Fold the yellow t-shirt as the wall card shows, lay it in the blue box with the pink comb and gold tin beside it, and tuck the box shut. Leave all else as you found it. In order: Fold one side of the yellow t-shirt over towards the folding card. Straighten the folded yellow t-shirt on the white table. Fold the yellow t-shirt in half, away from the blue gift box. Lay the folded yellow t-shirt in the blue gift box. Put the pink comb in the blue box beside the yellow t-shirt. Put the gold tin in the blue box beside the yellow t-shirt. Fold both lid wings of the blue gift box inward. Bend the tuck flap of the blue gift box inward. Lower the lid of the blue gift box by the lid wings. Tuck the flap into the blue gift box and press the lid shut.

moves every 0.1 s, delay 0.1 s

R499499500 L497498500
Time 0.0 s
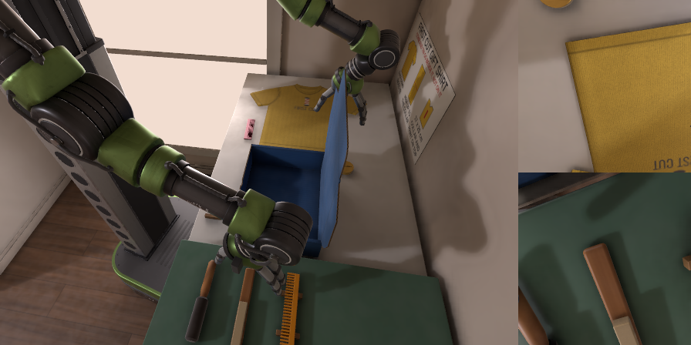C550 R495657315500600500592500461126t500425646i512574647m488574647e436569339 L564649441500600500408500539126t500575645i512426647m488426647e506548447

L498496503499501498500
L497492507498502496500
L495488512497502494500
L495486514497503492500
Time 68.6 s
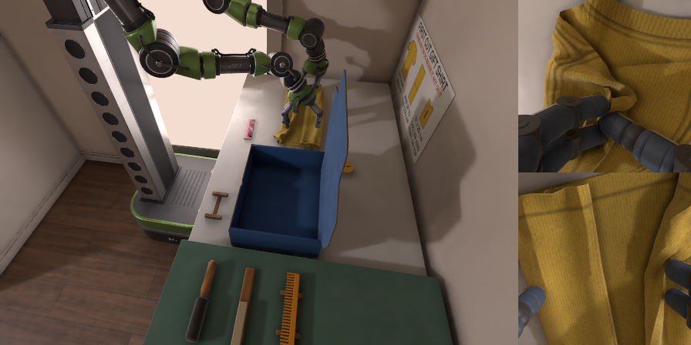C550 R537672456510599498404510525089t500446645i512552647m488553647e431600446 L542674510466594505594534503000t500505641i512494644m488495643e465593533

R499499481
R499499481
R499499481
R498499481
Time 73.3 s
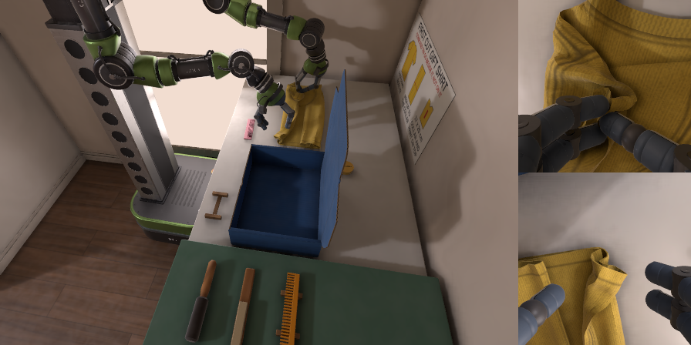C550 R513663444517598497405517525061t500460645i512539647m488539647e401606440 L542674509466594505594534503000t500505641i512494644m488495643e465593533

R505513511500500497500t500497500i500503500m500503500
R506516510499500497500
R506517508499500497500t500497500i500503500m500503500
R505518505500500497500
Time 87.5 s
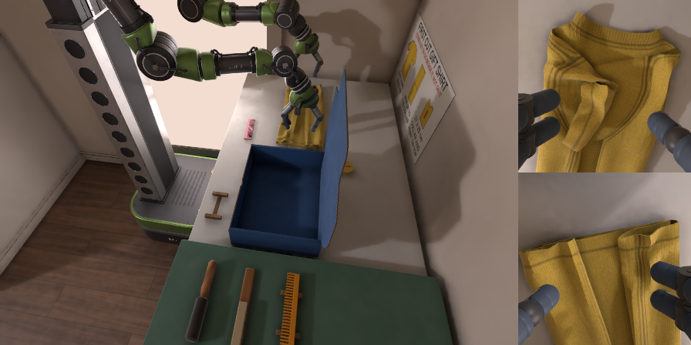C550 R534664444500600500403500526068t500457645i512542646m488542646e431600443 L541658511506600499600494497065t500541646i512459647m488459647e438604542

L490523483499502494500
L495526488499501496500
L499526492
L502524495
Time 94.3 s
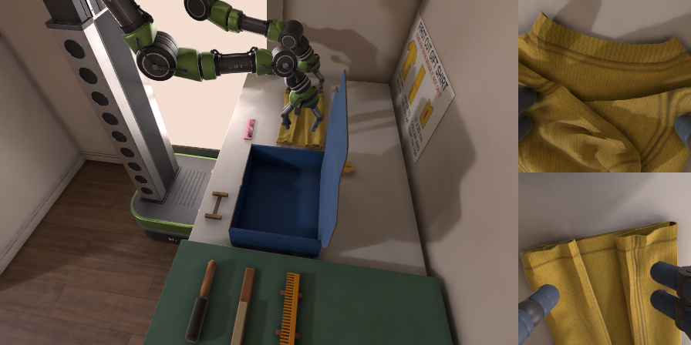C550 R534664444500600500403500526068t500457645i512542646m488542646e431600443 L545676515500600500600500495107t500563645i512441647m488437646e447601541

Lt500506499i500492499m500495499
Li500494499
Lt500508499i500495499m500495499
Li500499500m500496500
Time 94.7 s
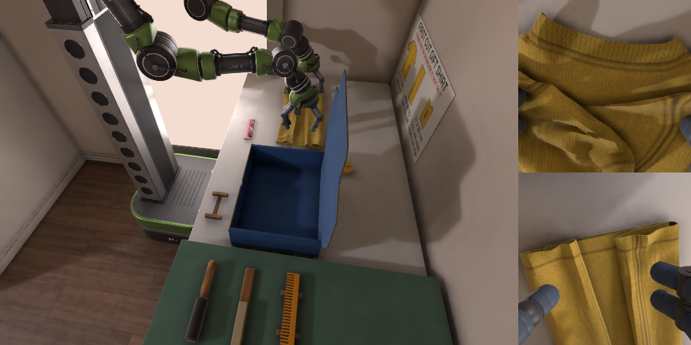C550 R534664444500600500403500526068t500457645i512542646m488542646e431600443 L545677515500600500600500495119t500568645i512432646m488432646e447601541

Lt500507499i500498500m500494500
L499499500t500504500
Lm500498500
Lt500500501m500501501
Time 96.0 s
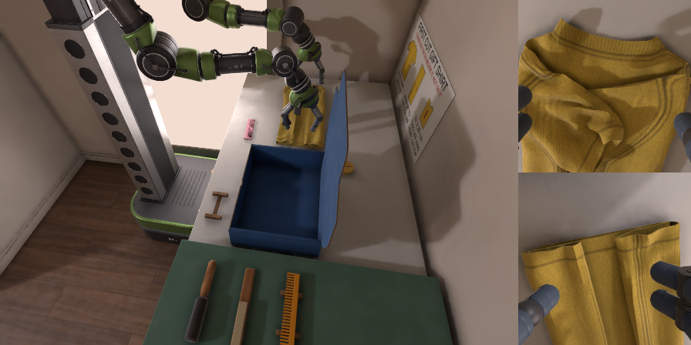C550 R534664444500600500403500526068t500457645i512542646m488542646e431600443 L545663515500600500600500495119t500569647i512433648m488433648e445602541

Lt500501499
hold
hold
hold
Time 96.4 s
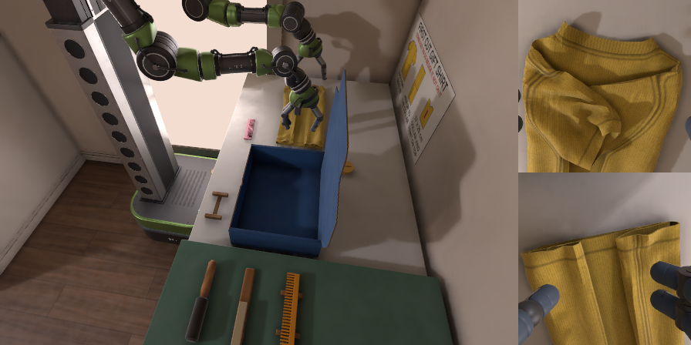C550 R534664444500600500403500526068t500457645i512542646m488542646e431600443 L545662516500600500600500495124t500571646i512430647m488430647e445602541

R490498498497505504500i500499500m500499500 L494498504504495503500t500498500i500501500m500502500
R482497496495511507500t500501500 L489496509508489505500t500494502i500505501m500505501
R477495495493516508500 L486494511510483506500t500497501i500502501m500502501
R476494495493518508500 L485492511509481505500t500491502i500507502m500507502
R478492496494519507500t500504500i500497500m500497500 L486491509508479504500t500500499i500500499m500501500
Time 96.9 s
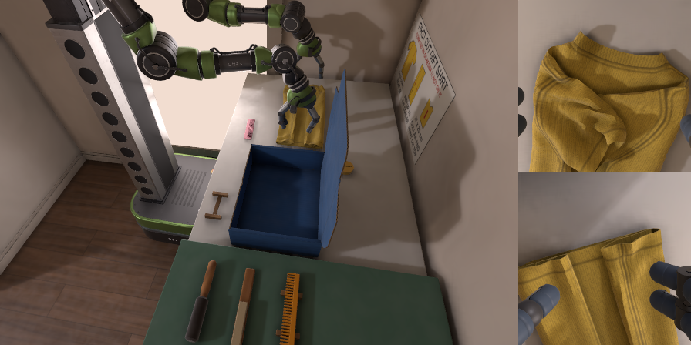C550 R530664443494600496406496535067t500457645i512541646m488541646e431600443 L543661518495600506600504505117t500567647i512433648m488433647e445602541

R480491497495520505500t500501500i500499500m500499500 L487490508506479502500t500493501i500506501m500507501
R482491499495521503500t500504500i500497500m500497500 L489490505505479501500t500503499i500497499m500497499
R483491500496521502500t500501500i500499500m500499500 L490490504504479500500t500494501i500504501m500504501
R484491501497521501500t500499500 L491490502503479499500t500503498i500499498m500498498
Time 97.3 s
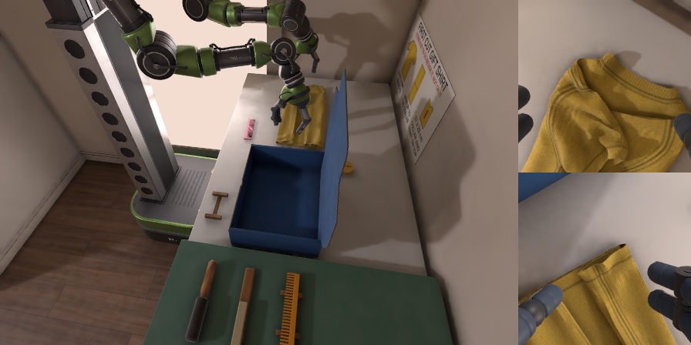C550 R523661442486599492417493556063t500460645i512540646m488540646e430601444 L538658521490599511595506530108t500562647i512436648m488438648e446601539

R486490501497520500500t500499500 L492490501502479497500t500498500i500501500m500501500
R488491502498520498500 L494490500501479496500t500489501i500508501m500509501
R490491503498521497500t500501500i500499500m500499500 L495490499500479495500t500501500i500499500m500499500
R492491503499521496500 L496490498499479495500t500495500i500505500m500504500
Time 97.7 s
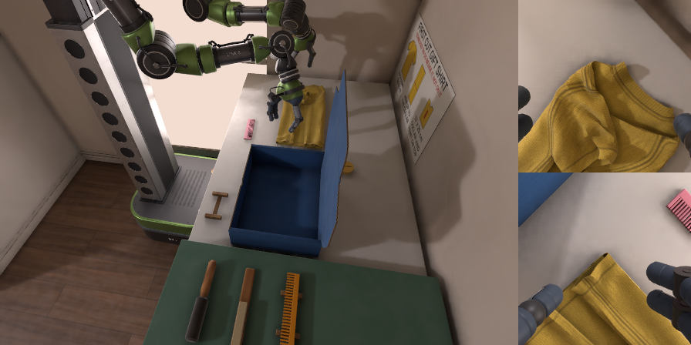C550 R518658442484598492433495574062t500460645i512539646m488539646e429601445 L536655521489599511585503552104t500560647i512438648m488439648e446601538

R493491503499520495500 L496491497498479494500t500505498i500498498m500498498
R495491503499520494500t500504500i500497500m500497500 L498491497497479493500t500500499i500499499m500500499
R496492503499519493500t500501500i500499500m500500501 L499491497497480493500t500490500i500506500m500507500
R498491503500519492500t500504500i500497500m500497500 L500492496497480492500t500499500i500501500m500501500
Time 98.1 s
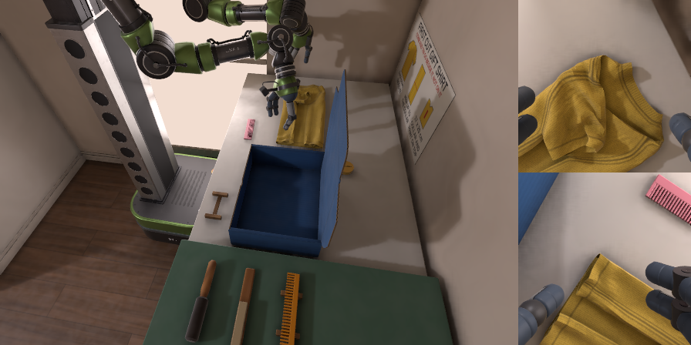C550 R516655443489599494453500588060t500461645i512538646m488538646e429601446 L535652520494600507570499572102t500559646i512440647m488441647e446601538

R500492503501519491500t500501500i500499500m500499500 L501492496496481492500t500495500i500506500m500505500
R502492502501519490500t500499500 L503492496496481491500t500506499i500499499m500498499
R503491502501519489500t500499500 L504491496495481491500t500503499i500498499
R505491501501518489500 L506491496494481490500i500499499m500498499
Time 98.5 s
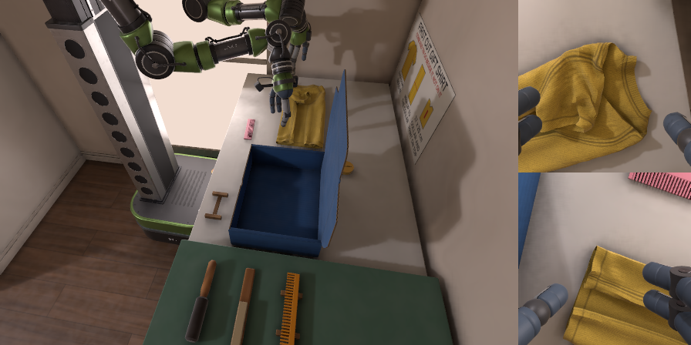C550 R516653444498600497474503596056t500463645i512536646m488536647e428601446 L536649519503600502551497586093t500554646i512445647m488445647e446601537

R506491501502517489500t500501500i500499500m500499500 L506491497494481490500m500501500
R507491501502516488500 L506492497493482490500t500496500i500504500m500504500
R507491501503516487500 L505492497493482490500t500498500i500502500m500502500
R507492500503516487500t500504500i500497500m500497500 L505493496492483491500t500494501i500506501m500505501
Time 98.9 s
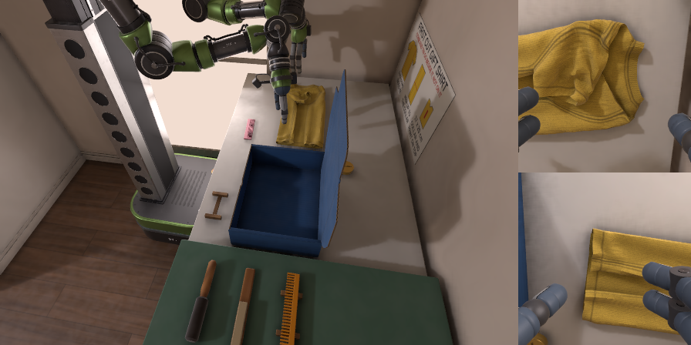C550 R519650445511599498494503600056t500463645i512536647m488536647e427601446 L538647518514599497531498595096t500557646i512444646m488444647e446601537

R506493500505516487500t500501500i500499500m500499500 L503493496491483491500t500501500i500501500m500501500
R505494500506516488500t500504500i500497500m500497500 L502493496490482492500t500497500i500504500m500503500
R503495501507516488500t500499500i500499500m500499500 L501493496489482492500t500500499i500501500m500501500
R502495502507516489500t500499500 L500494496488482493500t500495500i500504500m500504500
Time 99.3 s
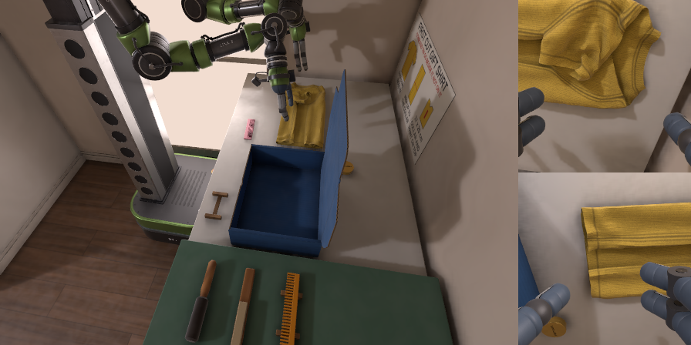C550 R522648445525597500513497599052t500465646i512534647m488534647e425602446 L540644516526596492511506599089t500554646i512448647m488448647e445601538

R501496502508516489500t500499500 L499495496488483493500t500499500i500501500m500501500
R499496502509516490500 L498495496488484493500t500496500i500504500m500503500
R498497501509516490500t500501500 L497494496488484494500t500500499i500501500m500501500
R497497501510517490500t500504499i500497499m500497499 L497494496488484495500t500496500i500503500m500503500
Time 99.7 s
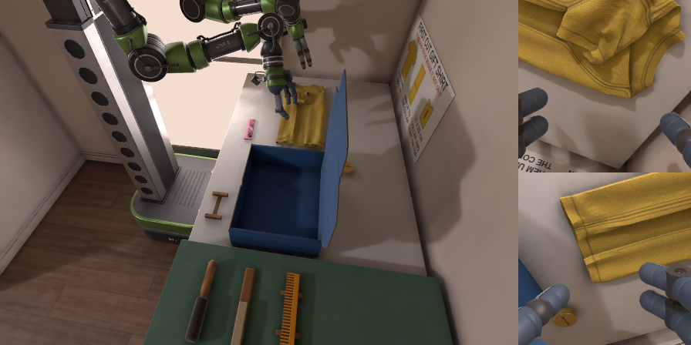C550 R523646446538593502531485594051t500465645i512534647m488534647e423603445 L541643515537592485492519598084t500551646i512450647m488450647e443602539

R497497501510517490500t500501500i500499500m500499500 L496494497488483495500t500499500i500501500m500501500
R496497501510517491500t500504500i500497500m500497500 L495494497487483496500
R495497501510516492500t500500501i500500501m500500501 L495494497487483496500t500499500
R495497501510515493500 L495494498487482496500i500501500m500501500
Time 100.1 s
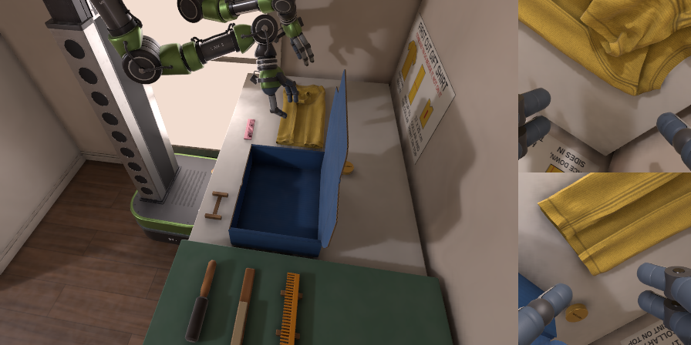C550 R522645446548587504546470584047t500467645i512532646m488532646e419604444 L540641513546587481475534591080t500548645i512452647m488452647e441603540

R494498501511515494500i500499500m500499500 L494495498487482497500i500502500m500503500
R493498501511516494500i500499500m500499500 L494495499487482497500t500495500i500504500
R493497502512517494500t500502499 L494494499487482498500t500498500i500503500m500503500
R492497501511518494500t500501500i500499500m500499500 L494494499487482499500t500495500i500504500m500503500
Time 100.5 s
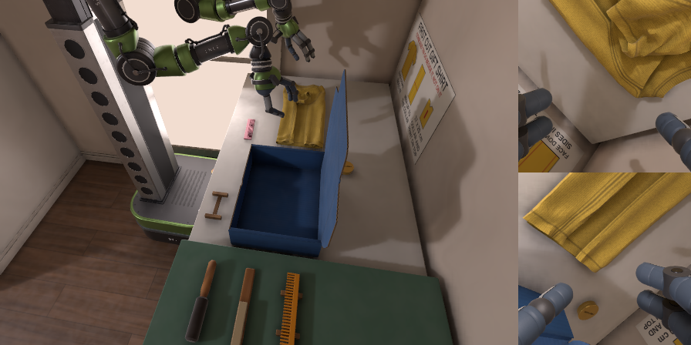C550 R521644446557582505559455568047t500467646i512531647m488531647e414605442 L539639512555581478457550575074t500546645i512454647m488454647e437604542

R493498501510517495500t500501500 L494495499488483499500t500501500i500501500m500501500
R495498500507512496500 L496496499492488499500t500501500
R497499500504506498500 Li500499500
R498499500
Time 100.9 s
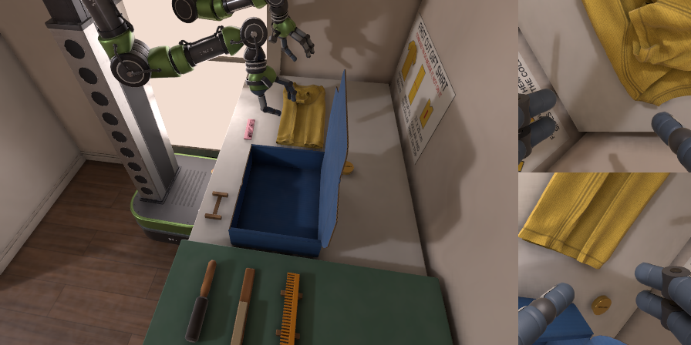C550 R519644447562579503566446552045t500468646i512531647m488531647e412605442 L537637512559577478446558561072t500545645i512456647m488455647e435604543

hold
hold
R496499501504506499500m500499500 L497498500496494500500t500497500i500502500m500502500
R493498501508512497500t500502500i500499500 L495497500492488500500t500493500i500505500m500505500
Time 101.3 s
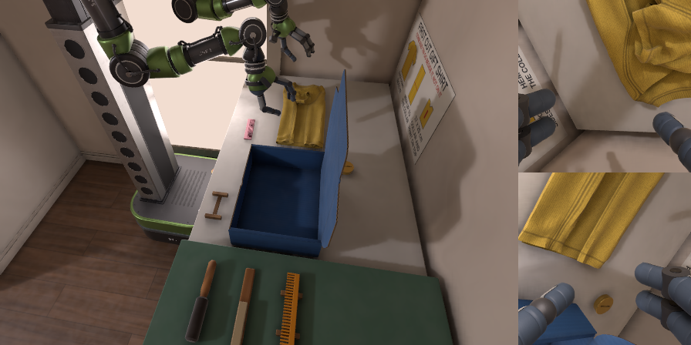C550 R519644447562578504567445550045t500469646i512531647m488531647e411605442 L537637512560577479445559559073t500545645i512456647m488456647e435604543

R491497500510516496500t500501500 L494497501489483500500t500497500i500503500m500503500
R491497500510517496500t500501500m500499500 L493497501489482501500t500491499i500508499m500508499
R491497500510517497500i500499500m500499500 L494497502489481501500t500501500i500501500m500501500
R491498500511518498500t500501500 L495497502490481501500t500501500i500501500m500501500
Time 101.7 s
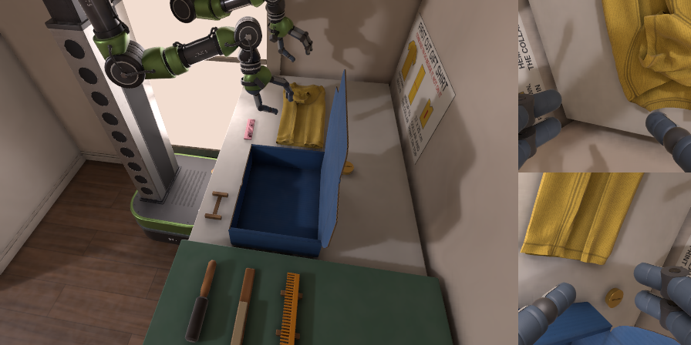C550 R516643447566575500572437528043t500470646i512530647m488530647e407605441 L535636512564575482434565537059t500538645i512462646m488462646e433605544

R491498500511519498500i500498500m500499500 L496498502491481502500i500498500
R491498500510519498500i500499500 L496499502491481502500t500499500i500501500m500501500
R490498500509519498500t500501500i500498500m500498500 L497499503492480502500t500499500i500501500
R491497499509519499500i500499500m500499500 L497500503492480502500i500500501
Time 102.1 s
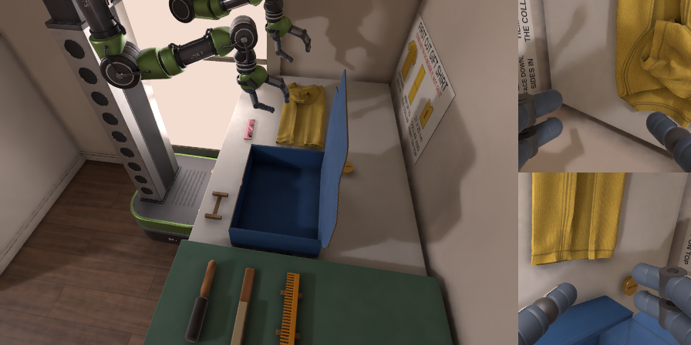C550 R513642446567574494574433504041t500470646i512529647m488529647e405606441 L535636513566574489427567514061t500540645i512461646m488461646e432605545

R491497499509518499500t500501500i500499500m500498500 L497500503492480503500t500496500i500503500m500504500
R492498499509518500500t500501500i500499500 L497500503492480503500t500497500m500502500
R492499499508519500500 L497500503493480503500t500493499i500506499m500505499
R492498500508520500500t500501500 L497500503493479504500t500499500i500502500m500502500
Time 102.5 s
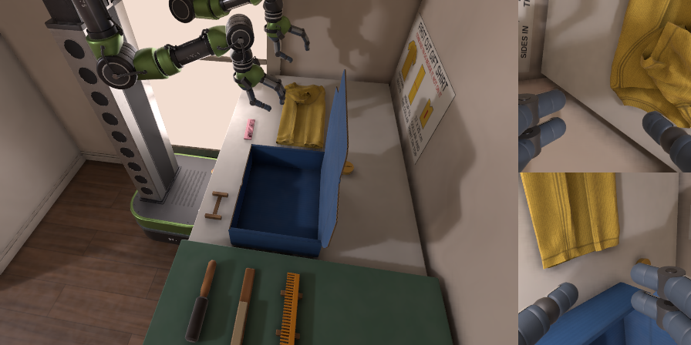C550 R511642446565575487573434481038t500472646i512527647m488527647e403606441 L534636514565576498424565491055t500536645i512464646m488464646e432605545

R492498500508520499500t500501500i500499500m500499500 L497500502493479504500t500496500i500503500m500504500
R492498500508519499500 L496500502493479504500t500500501i500500501m500500501
R493498500508519499500t500501500i500498500m500499500 L496500502493480504500i500501500m500501500
R493498501508519500500i500499500 L496500501493480504500t500499500
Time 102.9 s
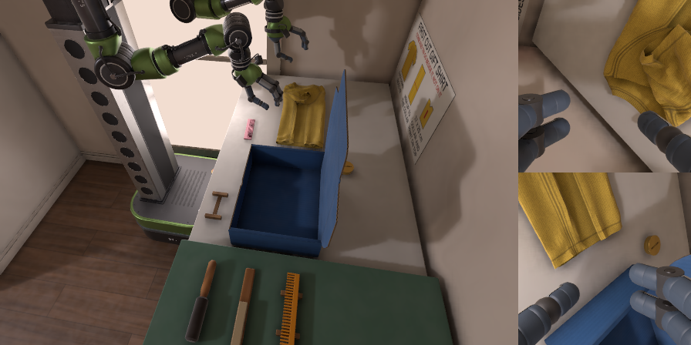C550 R508641445562576480566436462037t500472646i512527647m488526647e402606440 L533636515561579506426560470051t500534646i512466647m488466647e433605544

R493498501509519500500t500501500i500499500m500499500 L496500501493481505500t500499500i500502500m500501500
R492498502509519500500t500501500 L496500500494481505500i500500501
R492498502509519500500t500505499i500497499m500497499 L496499500494480505500t500495499i500503500m500503500
R492498502509519500500t500501500i500499500m500499500 L495499499493479506500t500498500i500503500
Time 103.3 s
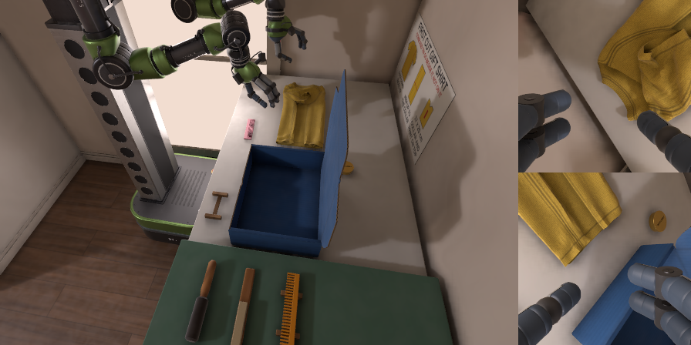C550 R506641446556579474554442439034t500474646i512525647m488525647e400606440 L532637515554583514433552447048t500532645i512467647m488468647e435604544

R492498503509519500500t500504499i500497499m500497499 L495499498493479506500t500494499i500506499m500505499
R492499503510519501500t500501500i500501500m500500501 L495499498493480506500t500499500i500503500m500503500
R493499505510518501500t500500501i500499500m500499500 L495499497494480507500t500496499i500503499m500503499
R493499505510518501500t500499500i500501500m500501500 L494499496494480507500t500500501i500501500m500501500
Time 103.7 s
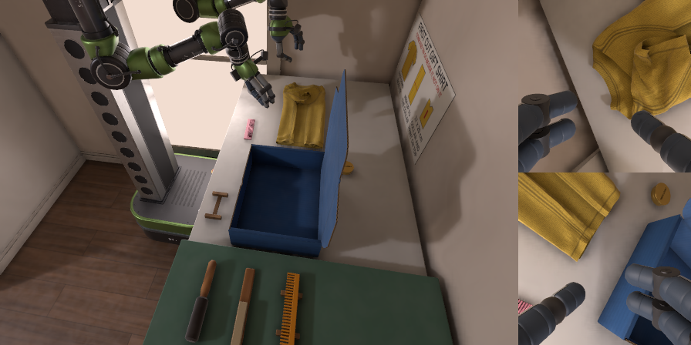C550 R504641447550582471541449425030t500477645i512524646m488524647e399606440 L530637515545587518444544430040t500529645i512472646m488471646e436604543

R493499506509518501500i500499500m500499500 L494499495494481507500t500497500i500503500m500502500
R493499507510519501500t500501500i500501500 L494499494494482507500t500500501i500502501m500502501
R493499507510518501500t500505499i500498500m500497500 L494499494494482507500t500495499i500503500m500503500
R493499508511518502500t500501500m500498500 L494498493493481508500t500499500i500501500m500502500
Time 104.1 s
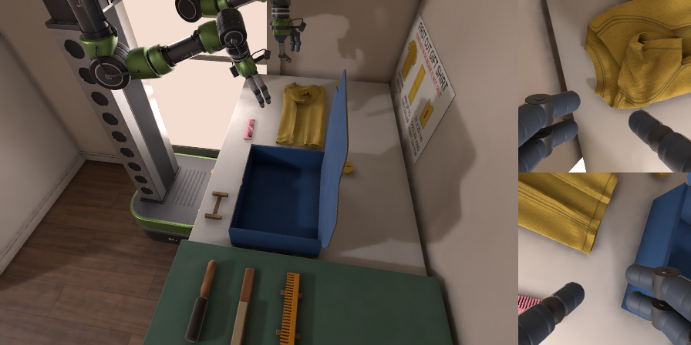C550 R501641449542586471521460411029t500477645i512524646m488523647e398606440 L528637513531593521460533415036t500526645i512474647m488474646e439603543

R493499508511517502500t500504499i500497500m500496499 L494498492493480509500t500496499i500503499m500502499
R493498509511517502500t500499500m500499500 L494497490493480509500t500500501i500502500m500502500
R494498509511517502500 L493497489494481509500t500497500i500502500
R494498510511517503500i500501501 L493496489494482509500t500500501
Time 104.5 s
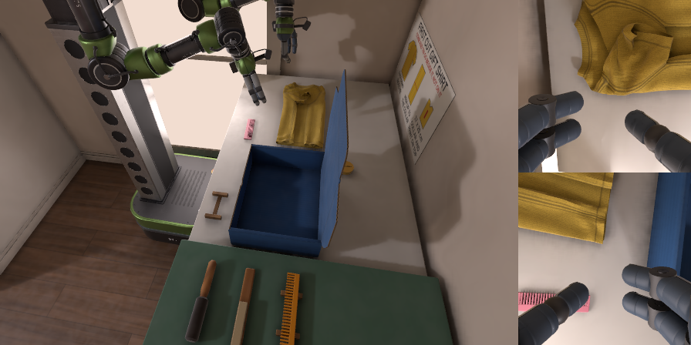C550 R499640451535590474506470405025t500479645i512521646m488520646e397606440 L526636510519596519476524406031t500524645i512476646m488476646e441603542

R494499511511517503500t500503500i500499500m500498500 L494496488494482509500t500497499i500502500m500502500
R494499512512517503500t500501500i500499500m500499500 L494496488494482510500t500492498i500506499m500506499
R494498513512517503500t500503499i500496499m500497499 L494495486494482511500t500499500i500501500m500500501
R495498513513517504500t500500501i500498500m500500501 L494494485493481511500t500495499i500504499m500503499
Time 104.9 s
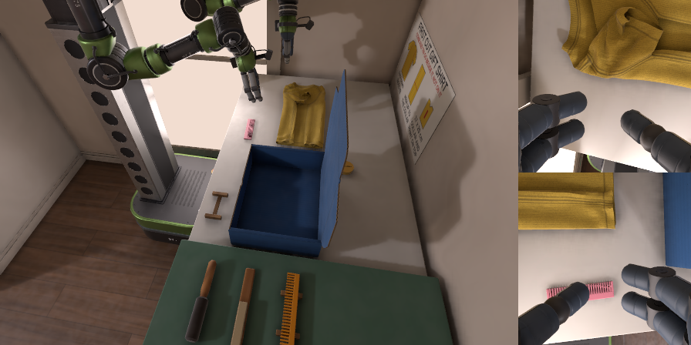C550 R497640455526594480487483402023t500480645i512521646m488520646e397606440 L524635506504599515494515401023t500519644i512480646m488479646e444602541

R496497514513517504500t500502500m500498500 L495492483493481511500t500503501i500500501m500501501
R496497515513517505500t500498501i500501501m500501501 L495493484493482512500t500498500i500502500m500503500
R496496515513516505500t500499500i500500501m500500499 L495492484494484511500t500502501i500500501m500501501
R497496514512514504500m500501500 L496492485494485510500t500496499i500503499m500502499
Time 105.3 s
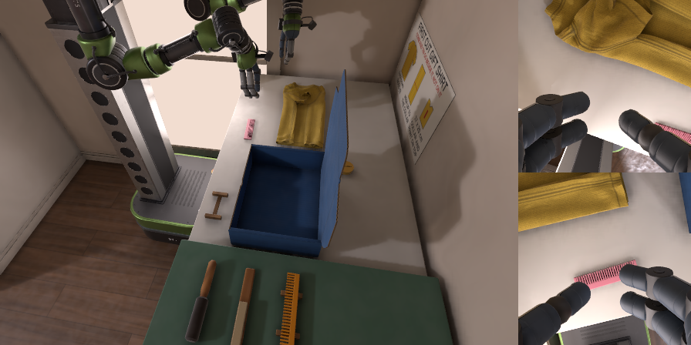C550 R496639461517598492466498406022t500480645i512520647m488519647e397606440 L522633500487599505516507402021t500519645i512481646m488481646e448601540

R498497510508510503500i500499500 L496494489496490507500t500501500i500500501m500501500
hold
Lt500502501m500500501
hold
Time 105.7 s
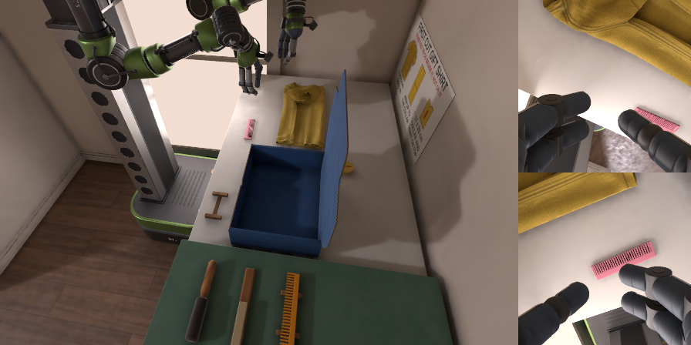C550 R495639463514599497458503409022t500480645i512519647m488519647e397606440 L521631497480598500524505403022t500520645i512481647m488481647e449600539

Li500500499
R499500500
hold
hold
R498500500
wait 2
R499500500
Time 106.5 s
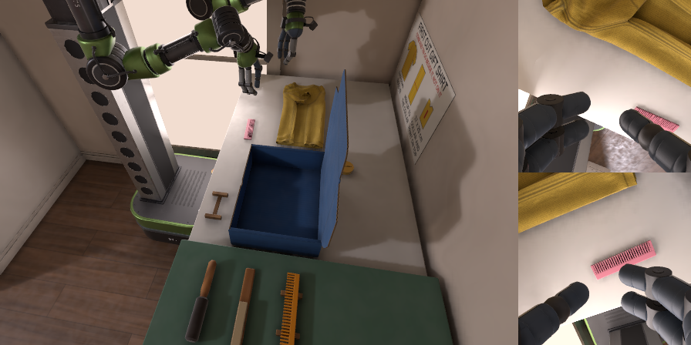C550 R495639463514599497458503409022t500480645i512519647m488519647e396606440 L521631497480598500524505403022t500520645i512481646m488481647e449600539

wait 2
B502496501
B509486502
B518473505
B525463506
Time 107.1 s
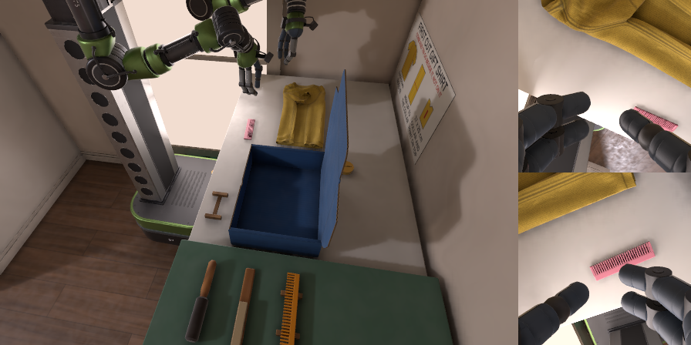C550 R495639462514599497458503409022t500480645i512519647m488519647e398606437 L522631496480598499525504403022t500520645i512481646m488481647e450600537

R502502493501500500500 B527460507
B524464506
B517475504
hold
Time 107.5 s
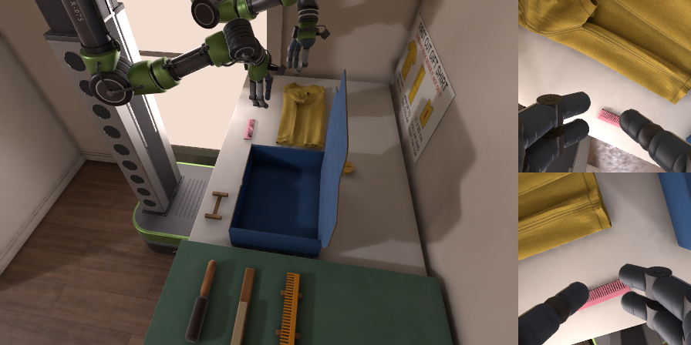C550 R505640444514599498460504408022t500480645i512519647m488519647e406606420 L531632478480598500526506404022t500520645i512481646m488481647e457600521

R495496509
L496498509
hold
hold
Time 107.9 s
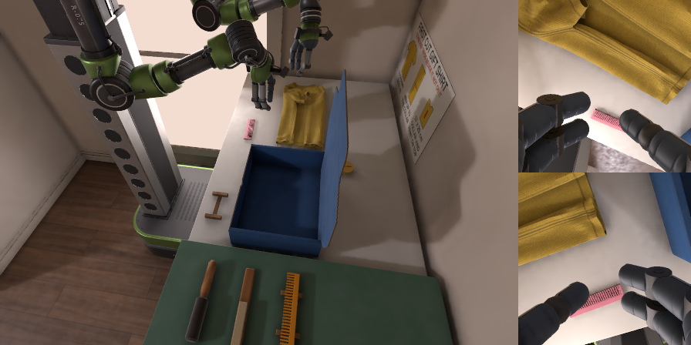C550 R505639444514599497460503408022t500480645i512519647m488519647e407606418 L531631479481598499527504404022t500520645i512481646m488481647e458601519

hold
hold
hold
hold
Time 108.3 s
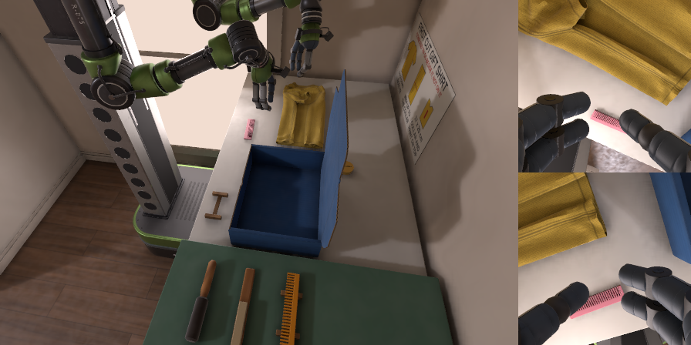C550 R506639443514599498460503408022t500480645i512519647m488519647e408606418 L532632477480598500527505404022t500520645i512481646m488481647e458600518

hold
hold
hold
hold
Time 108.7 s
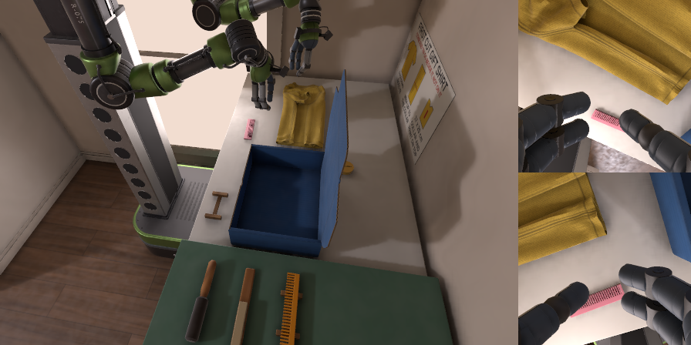C550 R505639444514599497460503408022t500480645i512519647m488519647e408606418 L531631478480598499527505404022t500520645i512481646m488481647e458600518

R499501499 L499500499
R499505500e500506500 L499505500e500506500
R498514501e501515500 L498514501e500514500
R499522501e501523500 L498522501e501522500
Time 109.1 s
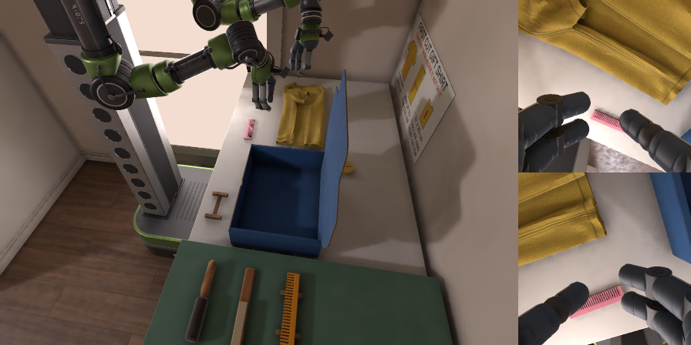C550 R506640443514599498460503408022t500480645i512519647m488519647e408606418 L531632477480598500527505404022t500520645i512481646m488481647e458601518

R499525500e501526500 L499525500e501526500
R500522500e501524500 L500522500e501524500
R499514500e501516500 L500514500e501516500
hold
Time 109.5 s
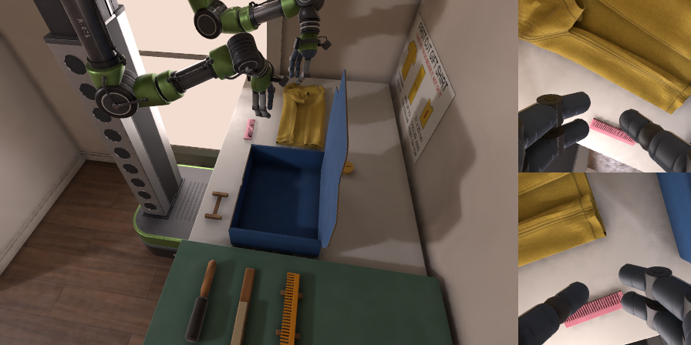C550 R506648443514599498460503408022t500480645i512519647m488519647e408615418 L531641477480598500527505404022t500520645i512481646m488481647e458610518

hold
hold
hold
L499500500
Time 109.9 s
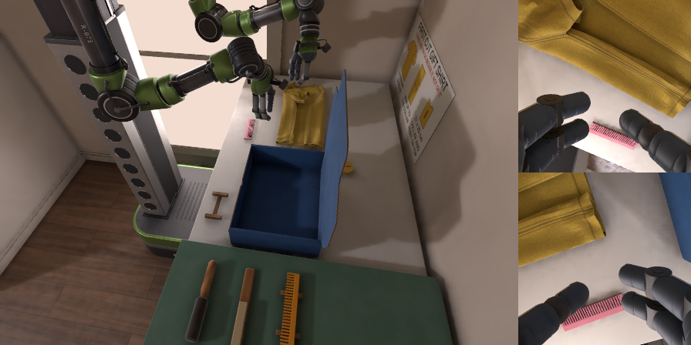C550 R505649444514599497460503408022t500480645i512519647m488519647e408616418 L531641478480598499527505404022t500520645i512481646m488481647e458610518

hold
R501501500 L501501497
R502504500 L505503491500500499500
R505508500 L510507484
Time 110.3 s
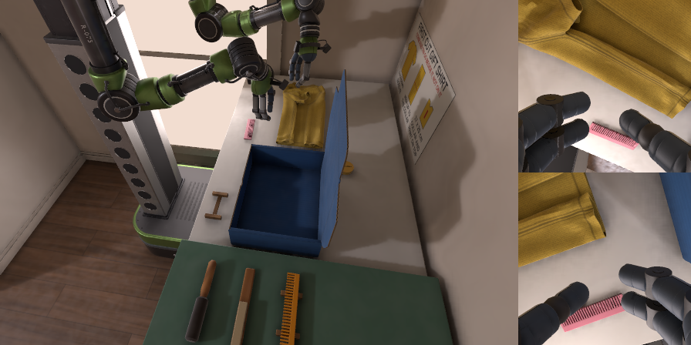C550 R506649444514599498460503408022t500480645i512519647m488519647e408616418 L532642477480598500527505404022t500520645i512481646m488481647e458610518

R507512500499500500500 L515510479501500498500
R509514499 L517513475501500498500
R509516499498500499500 L518515472501500498500
R510516499 L517518470501500497500
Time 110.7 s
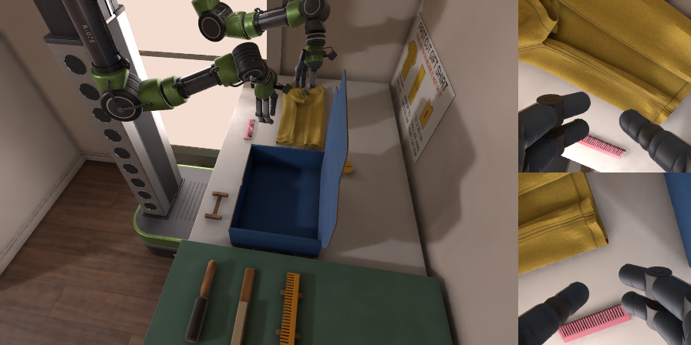C550 R509654443514599496460502408022t500480645i512519647m488519647e410616418 L538646469482598501527506404022t500520645i512481646m488481647e464608514

R511517499 L516519468501500497500
R512518499499500499500 L515521468501500497500
R512519498 L514522467501500497500
R513519498499501500500 L513524466
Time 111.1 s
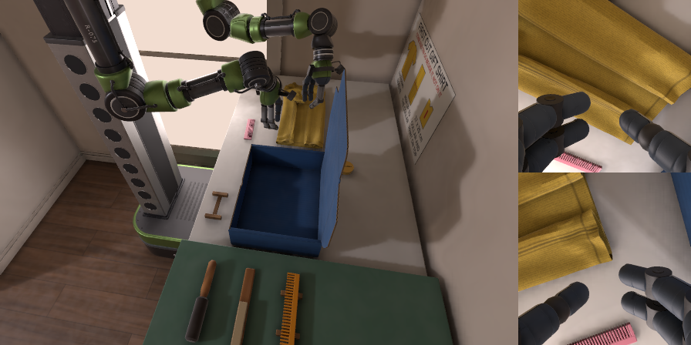C550 R513660443515599495460501408022t500480645i512519647m488519647e412616418 L543652459484599502527506404022t500520645i512481646m488481647e468605510

R514518497 L511525465500500498500
R514518497 L509525465
R510518498 L507526467
R507518499 L504526470
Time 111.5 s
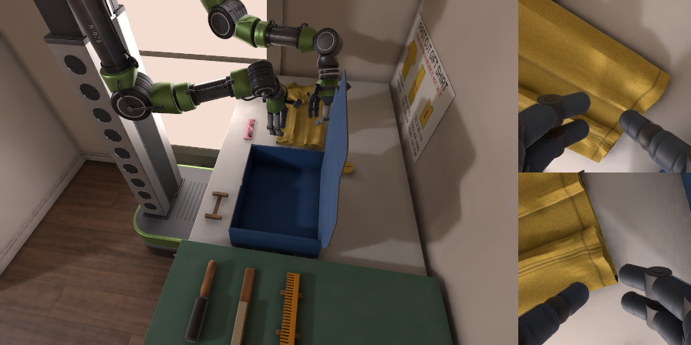C550 R518667442514599494459501409022t500480645i512519647m488519647e417615419 L548662446486599503527507404022t500520645i512481646m488481647e475600502

R503517499 L502526476
R501517500 L500526482
R500515500 L499526488
R500514501 L499523493
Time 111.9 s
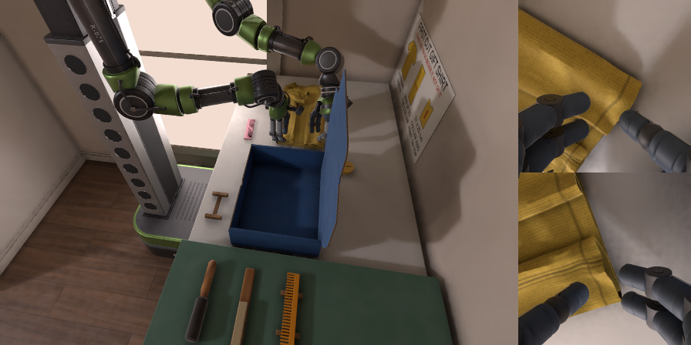C550 R519673442514599494459501409022t500480645i512519647m488519647e418615419 L549671439486599503527507404022t500520645i512481646m488481647e479595497

R499512501 L499518497
R499509501 L499511499
hold
hold
